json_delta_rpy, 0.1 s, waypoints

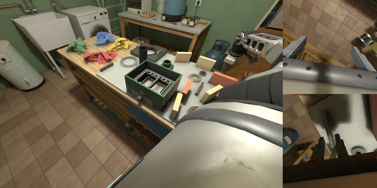R 194 -810 78, 2 -29 -96, -5 96 -29, 26. L 406 238 289, 26 0 -97, -84 -50 -23, 110. Base. Head -38 50. Camera 100 -48 472, 50 -40 -76, -62 -78 0

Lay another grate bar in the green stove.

{"right": {"position": {"x": 0.7, "y": -7.1, "z": -25.0}, "rotation": {"roll": 0.1, "pitch": 0.3, "yaw": 0.4}}, "left": {"position": {"x": -0.9, "y": -0.1, "z": -0.1}, "rotation": {"roll": -0.2, "pitch": 0.2, "yaw": -0.5}}, "base": {"forward": -0.1, "left": 0.0, "turn_left": 0.0}, "head": {"pan": 0.4, "tilt": -0.1}}
